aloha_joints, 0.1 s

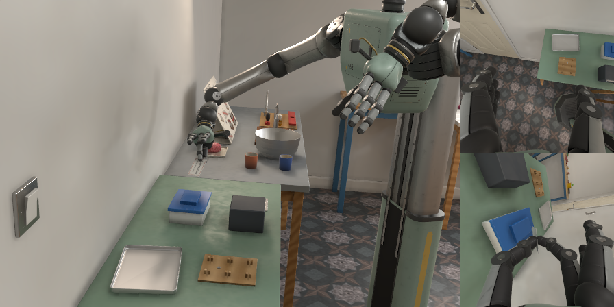R joints 35 61 -59 76 -41 43 36, 540 -271 165, 25 88 -41, 27 35 90, 0, tips 0 -8 144, 23 81 144, 0 5 146, -23 81 144. L joints 68 121 -41 143 -64 14 -157, 378 436 496, 60 -5 -80, -22 -97 -11, 126, tips 0 76 145, 23 -74 147, 0 -74 147, -23 -74 147. Torso joints 932. Base. Camera 890 1446 754, -24 -92 -31, -97 24 5
[1.188, 2.117, -0.714, 2.488, -1.113, 0.239, -2.742, 1.00, 0.000, 0.076, 0.145, 0.023, -0.074, 0.147, 0.000, -0.074, 0.147, -0.023, -0.074, 0.147, 0.619, 1.057, -1.022, 1.324, -0.709, 0.750, 0.624, 0.00, 0.000, -0.008, 0.144, 0.023, 0.081, 0.144, 0.000, 0.005, 0.146, -0.023, 0.081, 0.144, 0.932, 0.000, 0.000, 0.000]

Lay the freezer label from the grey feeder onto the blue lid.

[1.184, 2.112, -0.709, 2.488, -1.116, 0.237, -2.739, 1.00, 0.000, 0.076, 0.145, 0.023, -0.074, 0.147, 0.000, -0.074, 0.147, -0.023, -0.074, 0.147, 0.622, 1.055, -1.024, 1.320, -0.710, 0.752, 0.623, 0.00, 0.000, 0.003, 0.139, 0.023, 0.081, 0.144, 0.000, -0.014, 0.136, -0.023, 0.081, 0.144, 0.932, -0.013, -0.045, 0.112]
